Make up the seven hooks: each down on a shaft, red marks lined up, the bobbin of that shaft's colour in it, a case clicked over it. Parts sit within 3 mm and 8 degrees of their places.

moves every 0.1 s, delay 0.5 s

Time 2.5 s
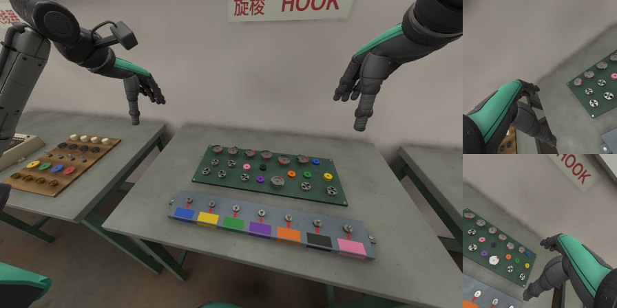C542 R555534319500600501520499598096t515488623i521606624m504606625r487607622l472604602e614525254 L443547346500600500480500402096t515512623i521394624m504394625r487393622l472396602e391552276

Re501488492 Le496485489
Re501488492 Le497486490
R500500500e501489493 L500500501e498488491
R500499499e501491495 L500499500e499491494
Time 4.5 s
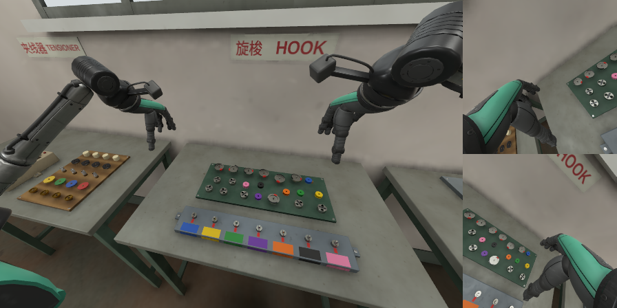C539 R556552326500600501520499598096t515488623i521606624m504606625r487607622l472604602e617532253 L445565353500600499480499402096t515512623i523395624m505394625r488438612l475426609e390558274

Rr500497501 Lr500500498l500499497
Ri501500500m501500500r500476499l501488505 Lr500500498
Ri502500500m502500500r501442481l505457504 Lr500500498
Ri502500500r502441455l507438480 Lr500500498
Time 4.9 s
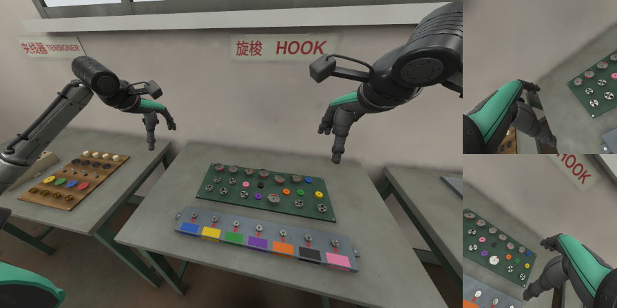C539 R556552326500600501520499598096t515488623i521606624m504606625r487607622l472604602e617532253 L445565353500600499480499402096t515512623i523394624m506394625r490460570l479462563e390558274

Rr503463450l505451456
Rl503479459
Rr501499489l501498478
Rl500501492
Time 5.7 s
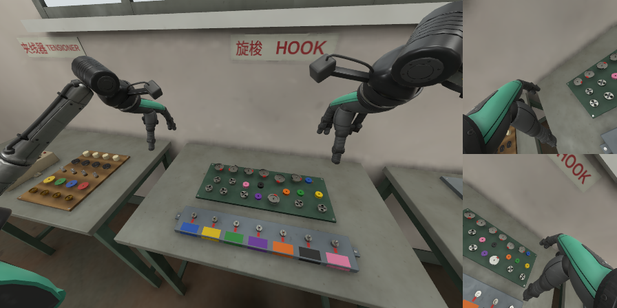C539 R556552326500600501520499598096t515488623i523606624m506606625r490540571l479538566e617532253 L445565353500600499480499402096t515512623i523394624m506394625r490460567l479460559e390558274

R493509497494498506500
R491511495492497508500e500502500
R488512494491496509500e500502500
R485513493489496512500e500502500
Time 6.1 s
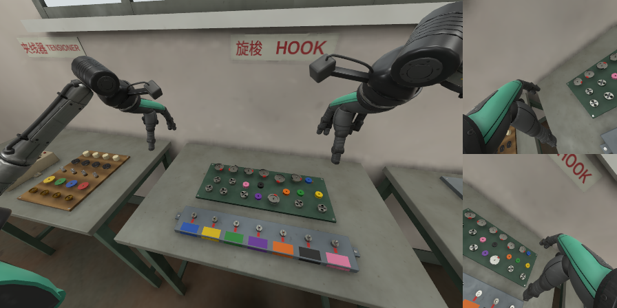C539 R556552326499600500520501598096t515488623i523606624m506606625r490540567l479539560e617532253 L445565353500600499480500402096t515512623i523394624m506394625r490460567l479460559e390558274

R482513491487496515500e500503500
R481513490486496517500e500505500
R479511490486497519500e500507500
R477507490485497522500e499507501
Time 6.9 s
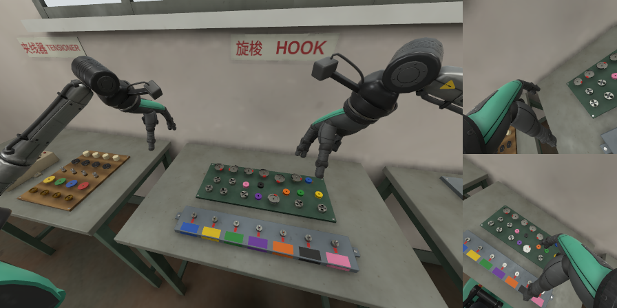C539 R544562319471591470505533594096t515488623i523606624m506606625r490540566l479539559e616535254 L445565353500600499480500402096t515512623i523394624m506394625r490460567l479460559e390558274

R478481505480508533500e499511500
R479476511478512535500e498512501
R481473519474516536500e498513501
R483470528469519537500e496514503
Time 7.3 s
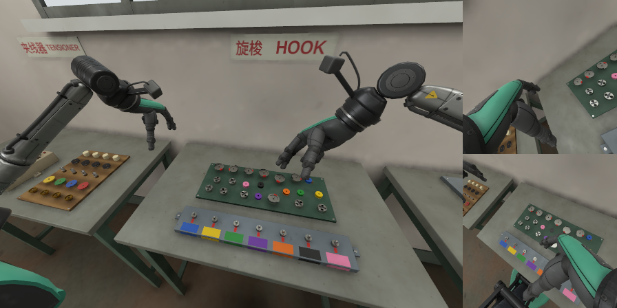C539 R532561314444566450488553584096t515488623i523606624m506606625r490540566l479539559e616538254 L445565353500600499480500402096t515512623i523394624m506394625r490460567l479460559e390558274

R485471537461523538500e494517504
R488474547450526540500e492519505
R492483556441526541500e490521506
R497494559437524541500
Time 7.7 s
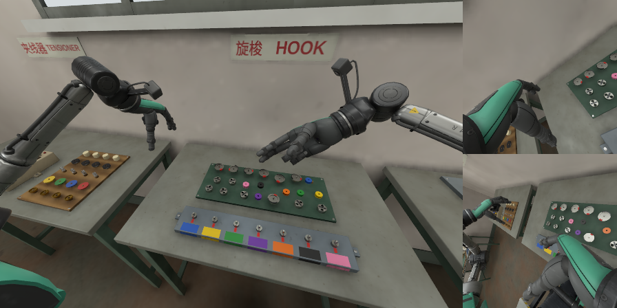C539 R522551317417514447468566567096t515488623i523606624m506606625r490540566l479539559e616543254 L445565353500600499480500402096t515512623i523394624m506394625r490460567l479460559e390558274

R502503558437522539500
R506509552441520537500
R510511545447520535500
R513510538453520532500
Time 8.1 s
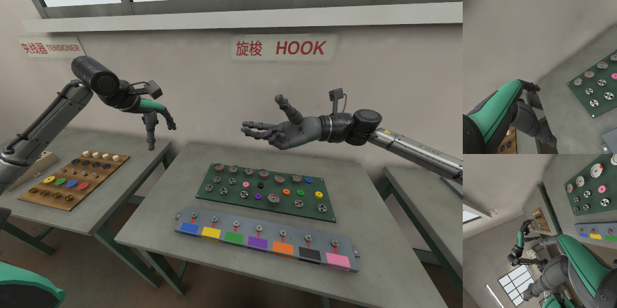C539 R515537336417445492446576536096t515488623i523606624m506606625r490540566l479539559e613549256 L445565353500600500480500402096t515512623i523394624m506394625r490460567l479460559e390558274

R517507532459520530500
R520506526463520528500e488505509
R522505519466520527500e490501509
R524505513468521527500e490500509
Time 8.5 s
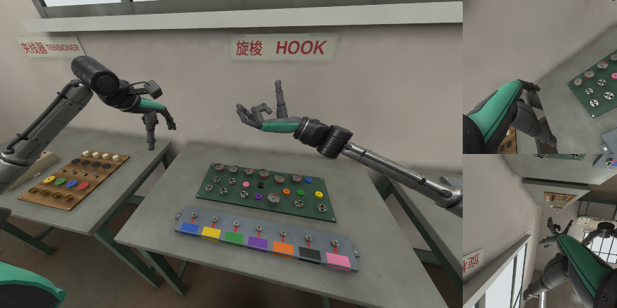C539 R518538363463438569414551499096t515488623i523606624m506606625r490540566l479539559e607556260 L445565353500600499480500402096t515512623i523394624m506394625r490460567l479460559e390558274

R524510508469521527500e490502508
R523516503470521528500e490503507
R521522498470521529500e490504506
R519527493469521529500e491504505
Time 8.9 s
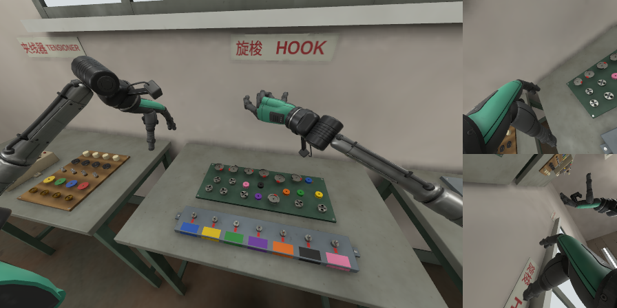C539 R527544377505484599401512507096t515488623i523606624m506606625r490540566l479539559e602560263 L445565353500600499480500402096t515512623i523394624m506394625r490460567l479460559e390558274

R517532489469521529500e492504504
R514534486470522528500e492505503
R511532484472522526500e493505503
R508530483474520523500e494505502
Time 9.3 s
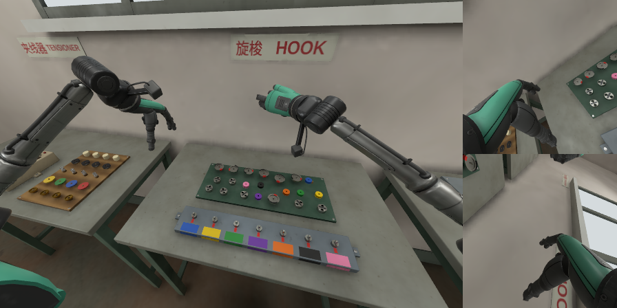C539 R538552380530536588409483538096t515488623i523606624m506606625r490540566l479539559e598560266 L445565353500600499480500402096t515512623i523394624m506394625r490460567l479460559e390558274

R506527484477518520500e495505501
R504522485480516517500e495504501
R503519486483514514500e496503501
R502515487485512511500
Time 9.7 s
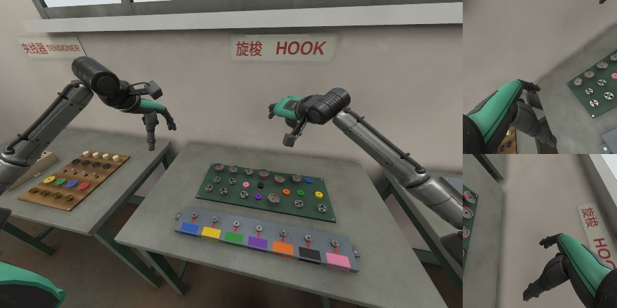C539 R545567374528581552436475573096t515488623i523606624m506606625r490540566l479539559e595563268 L445565353500600499480500402096t515512623i523394624m506394625r490460567l479460559e390558274

R501510490488509508500
R500507493492506506500
R500504496496504503500
R500502498498502501500
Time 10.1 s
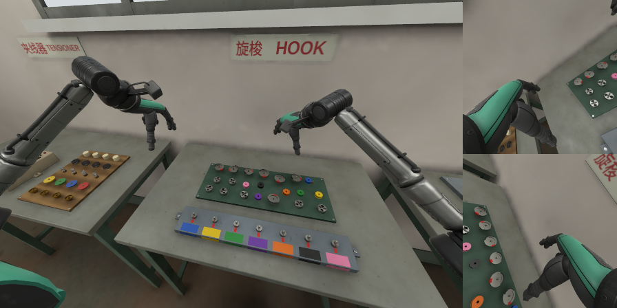C539 R547579366511598517463488592096t515488623i523606624m506606625r490540566l479539559e593565268 L445565353500600499480500402096t515512623i523394624m506394625r490460567l479460559e390558274

hold
hold
hold
hold
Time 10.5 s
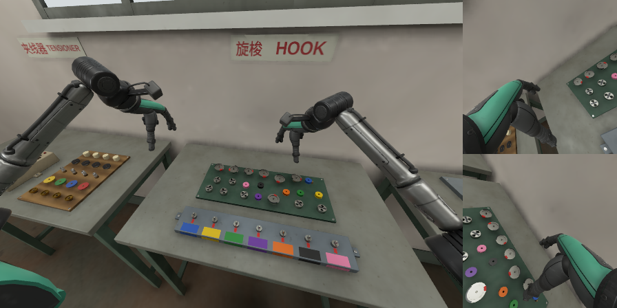C539 R547584362501600501475499597096t515488623i523606624m506606625r490540566l479539559e592566268 L445565353500600499480500402096t515512623i523394624m506394625r490460567l479460559e390558274

hold
R500499500
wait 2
R499505500t500501500i500497501m500499500 L510509504500505500500t500499500i500503501m500501500
R499511500t500506501i500490501m500493500 L521519508500510500500t500494501i500510501m500507500
R500518500t500512501i500486501m500488500 L533530513500515500500t500488501i500514501m500512500
R501522500t500514501i501488500m500488500 L541535516500518500500t500486501i501512500m500512500
R500524500t500511500i501489500m500488500 L545539517501520500500t500488500i501511500m500512500
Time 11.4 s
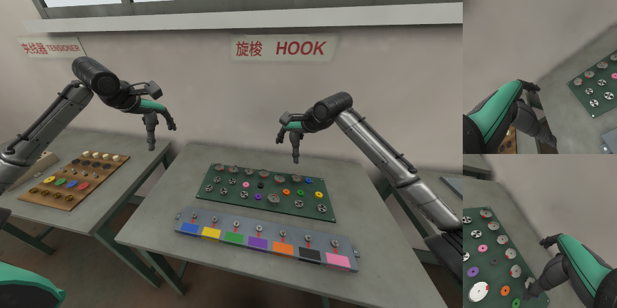C539 R547584361500600500476500597096t515488623i523606624m506606625r490540566l479539559e591566269 L445565353500600499480500402096t515512623i523394624m506394625r490460567l479460559e390558274

R500524500t500510500i500489500m500488500 L545540517501521500500t500489500i500511500m500512500
R499524500500499501500t500511500i500490500m500488500 L545540517501521500500t500488500i500510500m500512500
R499524500t500506500i500496500m500495500 L545539517501521500500t500494500i500504500m500505500
R500524500t500504500i500497500m500495500 L545540517501521499500t500496500i500503500m500505500
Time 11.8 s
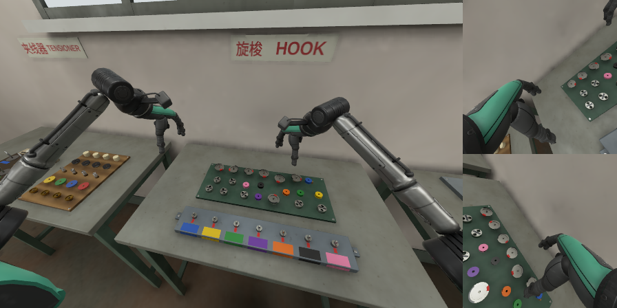C539 R546588361500600500476500597089t515494624i523595626m506599625r490540566l479539559e591568268 L452572356500600499468499405088t515506624i523405626m506401625r490460567l479460559e394562277

R500524500t500503500i500499500 L545540517501520499500t500501500m500501500
R499523500i500497500 L543538516501520500500t500495500i500504500m500503500r500499498l500500499
R499521500t500501500i500499500 L540535515501519500500t500499500i500501500m501501500r500499499l500501500
R500516500t500503500i500498500m500498500 L532527512501514500500t500494500i500502500m500503500
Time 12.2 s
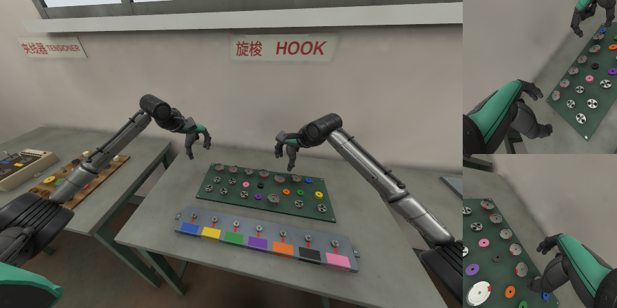C539 R546598361500600500475500597059t515509624i524581626m506584625r490540566l479539559e591572265 L471589364500600499441499419058t515490624i524419626m506416625r490460567l479460559e406570284

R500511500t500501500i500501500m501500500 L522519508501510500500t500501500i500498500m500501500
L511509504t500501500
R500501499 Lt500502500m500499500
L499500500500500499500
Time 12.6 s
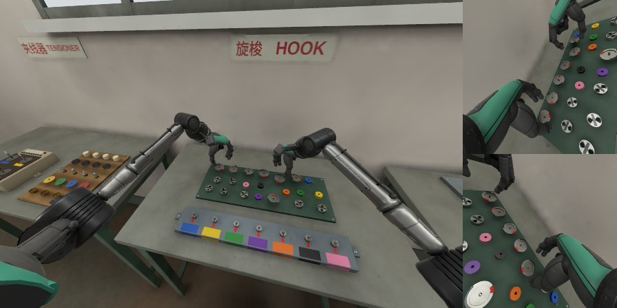C539 R546608362500600500475500597051t515513624i524579626m506579625r490540566l479539559e590575263 L490605371500600499420499440051t515487624i524422626m506420625r490460566l479460559e422574291

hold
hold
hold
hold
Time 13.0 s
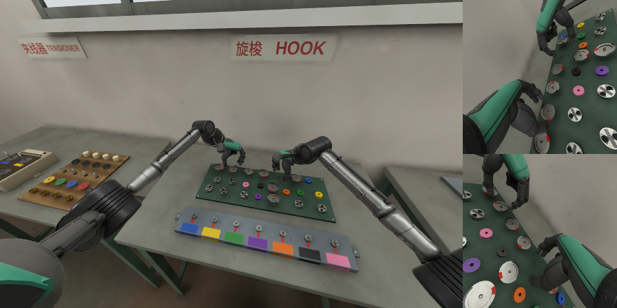C539 R546614362500600500475500597049t515515624i524578626m507579625r490540566l479539559e589577262 L499614375499600500411500454048t515485624i524422626m506422625r490459566l478461559e433573295

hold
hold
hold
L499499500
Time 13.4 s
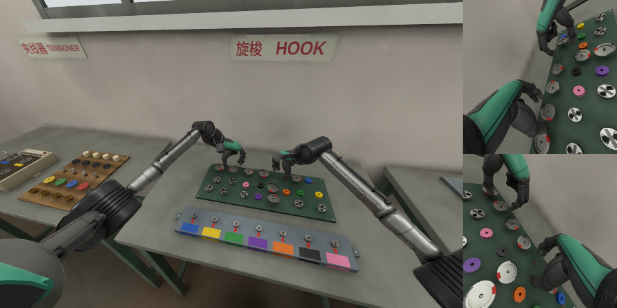C539 R546614362500600500475500597049t515515624i524579626m507579625r490540566l479539559e589577262 L499614375500600500411500454049t515485624i524421626m506421625r490459566l478461559e434573295

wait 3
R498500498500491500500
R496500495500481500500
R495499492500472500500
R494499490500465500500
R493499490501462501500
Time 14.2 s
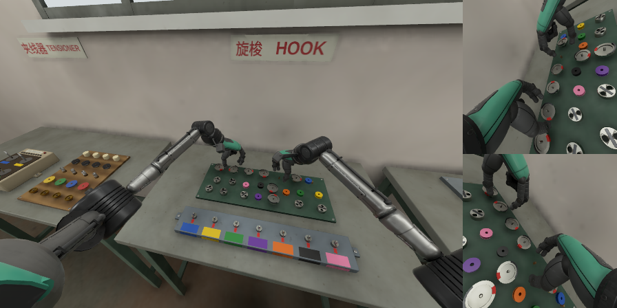C539 R546614362500600500475500597049t515515624i524579626m507579625r490540566l479539559e589577262 L499614375500600500411500454049t515485624i524421626m506421625r490459566l478461559e433573295

R493499490501461501500
R493500489500461501500
R493500489500461500500
R492499490500462500500
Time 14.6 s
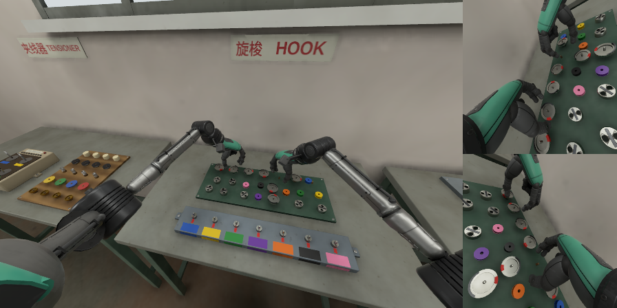C539 R545614360500600500453501588049t515515624i524579626m507579625r490540566l479539559e590576262 L499614375500600500411500454049t515485624i524421626m506421625r490459566l478461559e433573295

R493499490500462500500
R493500490501463500500
R494500490501465500500
R495499492500473500500
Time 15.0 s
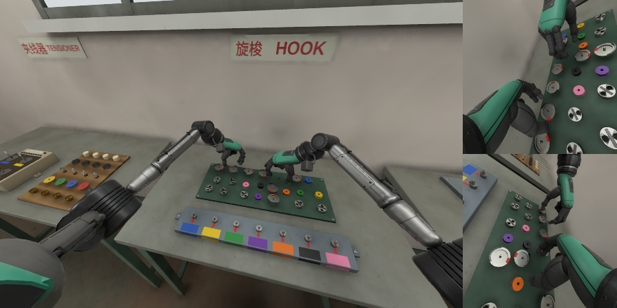C539 R542614355500600500413500550049t515515624i524579626m507579625r490540566l479539559e588573266 L499614375500600500411500454049t515485624i524421626m506421625r490459566l478461559e433573295

R496499495500481500500
R498500498500490500500
hold
hold
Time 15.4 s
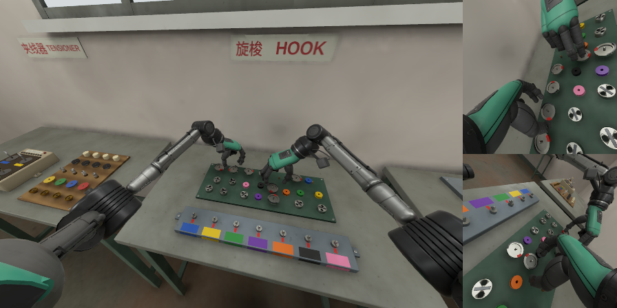C539 R539614351500600500400500497049t515515624i524579626m507579625r490540566l479539559e580567274 L499614375500600500411500454049t515485624i524421626m506421625r490459566l478461559e433573295

hold
hold
hold
hold
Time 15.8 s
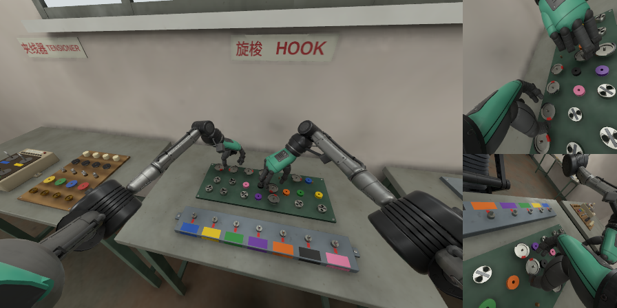C539 R538614349500600500406500467049t515515624i524579626m507579625r490540566l479539559e573562279 L499614375500600500411500454049t515485624i524421626m506421625r490459566l478461559e433573295

R500504501 L501504500
R500510502 L502510499
R499516502 L501517499
R500519501 L500519499
R500513500 L500513500
hold
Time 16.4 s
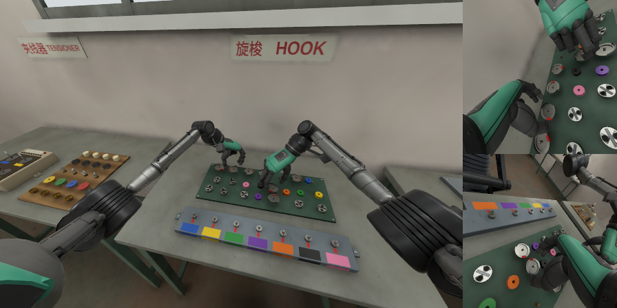C539 R538614349500600500406500467049t515515624i524579626m507579625r490540566l479539559e572561279 L499614375500600500411500454049t515485624i524421626m506421625r490459566l478461559e433573295

hold
hold
R499500500500499500500t500503500i500497500m500497500 L500500500500501500500t500497500i500503500m500503500
R499500500500498500500t500508500i500491500m500491500 L500500500500502500500t500491500i500509500m500509500
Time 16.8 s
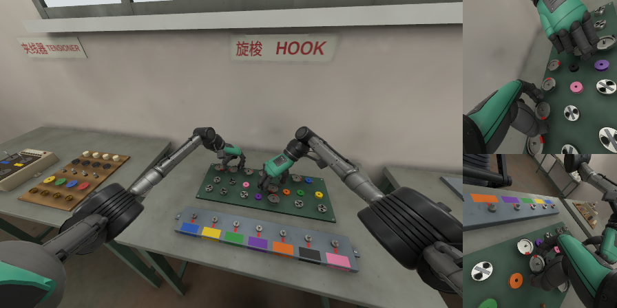C539 R538621349500600500406500467049t515515624i524579626m507579625r490540566l479539559e569561280 L500621375500600500411500453049t515485624i524421626m506421625r490459566l478461559e435575294

Rt500512500i500487500m500488500 Lt500488500i500513500m500512500
Rt500504500i500498500m500495500 Lt500498500i500502500m500502500
Rt500504499i499499499m499499499r500500499 Lt500495499i499501499m500501499r500500499l501499499
R501497500t501510498i499498499m499498498r500500497l501501498 L500497499t501489498i499502499m500502498r500500497l501499497
R501486500t501513497i499495499m500496498 L500486500t501487497i499505499m500505498
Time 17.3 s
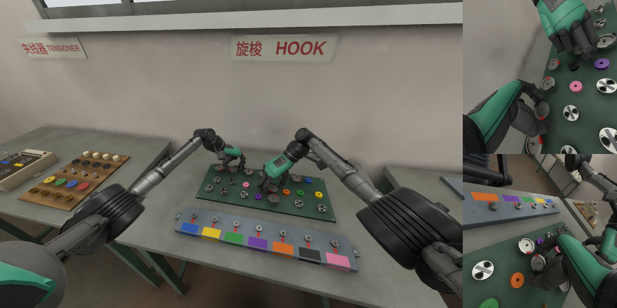C539 R537621349500600500406500467048t515515624i524578626m507578625r490540566l479539559e568561280 L500622375500600500411500454048t515485624i524422626m506422625r490459566l478461559e435575294

R501475498m500495498r500500497l501500497 L499475498500499500500i500506499r500500497l501500497
R503477489500498500500t500513497i499492498m500492498r500500497l500500497 L500476486500493500500t501488497i499508498m500508498r500500497l500500498
R508486478500497500500t500512498r500500497e533514484 L501486471500485500500l500500498
R512493465500495500500r500500497l500500498e541520476 L501494455500477500500r500500497l500500498
